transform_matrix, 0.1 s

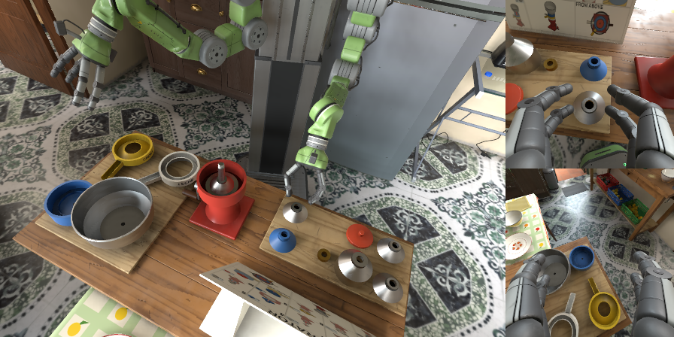R 463 -568 360, 51 -49 -71, -70 -72 0, 126, tips 18 -74 147, 18 74 147, -18 74 147, -18 -74 147. L 536 50 100, 64 -18 -74, -26 -96 0, 51, tips 18 33 147, 18 -33 147, -18 -33 147, -18 33 147. Base. Camera 1051 -93 807, -65 -1 -76, -8 100 5
right matrix: 0.506 -0.695 0.510 0.463 -0.493 -0.719 -0.490 -0.568 0.708 -0.004 -0.707 0.360; gripper: 0.126; thumb: 0.018 -0.074 0.147; index: 0.018 0.074 0.147; middle: -0.018 0.074 0.147; ring: -0.018 -0.074 0.147
left matrix: 0.719 -0.262 0.644 0.536 -0.193 -0.965 -0.178 0.050 0.668 0.004 -0.744 0.100; gripper: 0.051; thumb: 0.018 0.033 0.147; index: 0.018 -0.033 0.147; middle: -0.018 -0.033 0.147; ring: -0.018 0.033 0.147
base: 0.000 0.000 0.000

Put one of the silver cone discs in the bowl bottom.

left matrix: 0.719 -0.263 0.643 0.539 -0.194 -0.965 -0.178 0.049 0.668 0.003 -0.744 0.089; gripper: 0.050; middle: -0.018 -0.034 0.146
